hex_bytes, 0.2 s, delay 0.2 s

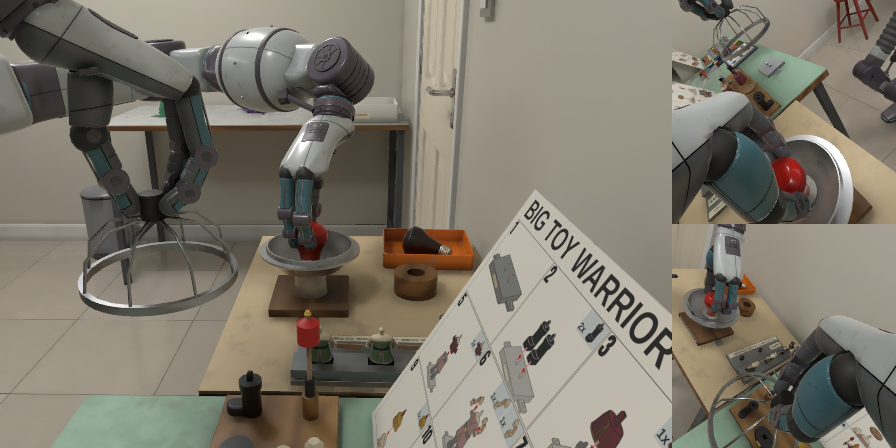R -171 147 484, 1 100 0, 89 -1 45, 13, tips 22 40 153, 30 75 155, 6 73 155. L -47 296 790, 0 100 -1, 29 1 96, 47, tips 29 -24 153, 29 -91 155, 5 -91 155. Camera 416, 0 34 94, 100 1 0

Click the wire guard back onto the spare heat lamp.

8017FF800800800800FFF8008008008008008008008008008018008007FD7F881891A7FA81F8048027DF8037FE7DA803
